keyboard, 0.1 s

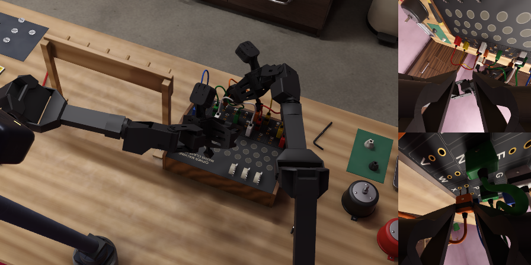R 131 1191 946, -61 75 24, -67 -32 -67, 26. L 133 1092 775, 73 46 50, -68 43 59, 24. Camera 1271, 4 82 57, 100 -4 0

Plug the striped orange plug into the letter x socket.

R> a1 f1 x4 L> x1
